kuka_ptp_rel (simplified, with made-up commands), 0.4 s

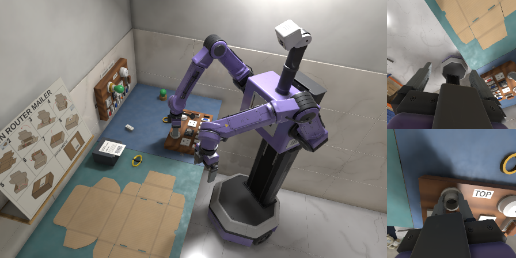R joints 143 6 -3 114 2 -33 33, 454 -285 65, 1 0 -100, -43 -90 0, 33. L joints 148 2 19 80 12 -83 43, 551 142 274, 0 0 -100, 0 -100 0, 94. Torso joints 723. Base. Camera 991 684 1162, -41 -60 -69, -86 50 7

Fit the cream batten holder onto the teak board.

R: PTP_REL {A1 1.64, A2 -0.24, A3 -0.06, A4 0.95, A5 0.25, A6 -0.67, A7 0.27}
R: GRIP(0.2)
L: PTP_REL {A1 0.59, A2 0.23, A3 -0.03, A4 0.79, A5 -0.16, A6 0.38, A7 -0.13}
